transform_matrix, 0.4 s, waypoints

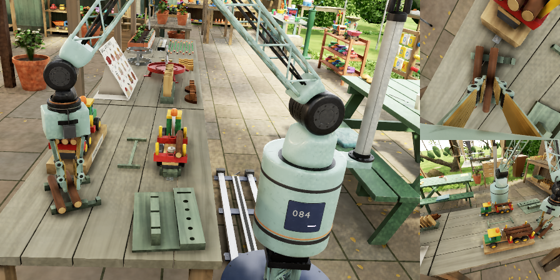R 213 -755 52, 0 0 -100, -49 87 0, 22. Base. Camera 1236 -369 667, -92 2 -40, -1 100 7
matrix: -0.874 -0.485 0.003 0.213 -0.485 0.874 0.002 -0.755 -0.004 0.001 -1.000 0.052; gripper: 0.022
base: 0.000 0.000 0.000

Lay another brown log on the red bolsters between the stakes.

matrix: -0.892 -0.452 -0.005 0.193 -0.451 0.891 0.055 -0.735 -0.020 0.052 -0.998 0.117; gripper: 0.000
